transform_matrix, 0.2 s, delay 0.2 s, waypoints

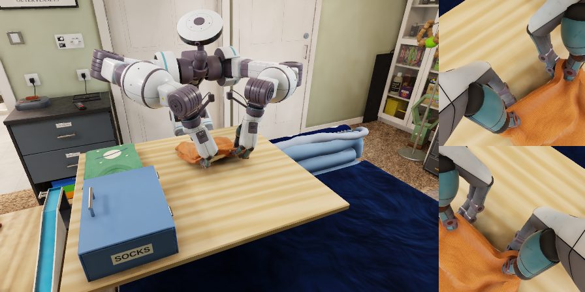R 827 -216 904, -56 9 -82, 82 20 -53, 3, tips 23 40 155, 31 63 155, 7 64 155. L 822 -82 903, -58 -9 -81, -81 22 55, 2, tips 21 -43 154, 30 -66 155, 6 -64 155. Base. Camera 1661 -479 1407, -83 32 -46, 37 93 -2
right matrix: -0.118 0.821 -0.558 0.827 0.976 0.200 0.087 -0.216 0.183 -0.535 -0.825 0.904; gripper: 0.003; thumb: 0.023 0.040 0.155; index: 0.031 0.063 0.155; middle: 0.007 0.064 0.155
left matrix: -0.131 -0.806 -0.578 0.822 -0.970 0.224 -0.091 -0.082 0.203 0.549 -0.811 0.903; gripper: 0.002; thumb: 0.021 -0.043 0.154; index: 0.030 -0.066 0.155; middle: 0.006 -0.064 0.155
base: 0.000 0.000 0.000

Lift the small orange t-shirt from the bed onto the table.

right matrix: -0.120 0.823 -0.556 0.829 0.976 0.200 0.085 -0.217 0.181 -0.532 -0.827 0.904; gripper: 0.000; thumb: 0.024 0.077 0.141; index: 0.028 0.043 0.146; middle: 0.007 0.053 0.150
left matrix: -0.131 -0.808 -0.574 0.824 -0.970 0.223 -0.092 -0.081 0.202 0.545 -0.813 0.901; gripper: 0.000; thumb: 0.025 -0.077 0.141; index: 0.029 -0.046 0.146; middle: 0.006 -0.053 0.150
